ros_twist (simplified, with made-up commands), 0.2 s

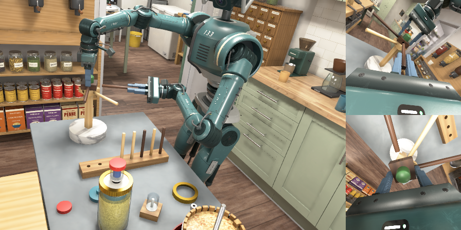R 581 13 1064, -1 0 -100, 18 98 0, 59. L 416 38 1045, 99 -15 -1, -13 -86 50, 11. Base. Camera 637 1122 1518, -33 -82 -46, -94 29 16

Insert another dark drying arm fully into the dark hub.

right_twist: {linear: {x: 0.000, y: 0.000, z: 0.000}, angular: {x: 0.00, y: 0.00, z: 0.00}}
right_gripper: {position: 0.049}
left_twist: {linear: {x: 0.045, y: -0.012, z: 0.004}, angular: {x: -0.01, y: 0.02, z: 0.06}}
left_gripper: {position: 0.000}
cmd_vel: {linear: {x: 0.000, y: 0.000}, angular: {z: 0.00}}
